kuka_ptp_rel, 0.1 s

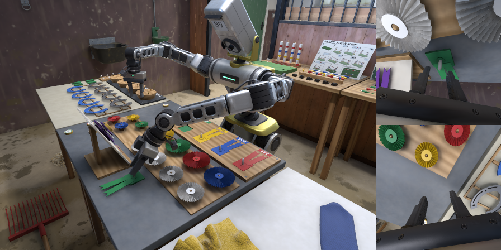R joints 131 72 -123 104 -77 93 -12, 400 -381 120, 0 0 -100, 64 -77 0, 48. L joints 102 23 -118 70 -83 40 21, 652 97 46, 50 -26 -82, 46 89 0, 36. Torso joints 312. Base. Camera 893 721 537, -54 -71 -45, -80 60 0

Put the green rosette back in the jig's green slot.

L: PTP_REL {A1 -0.56, A2 -0.23, A3 -0.11, A4 -0.36, A5 -0.26, A6 -0.43, A7 0.06}
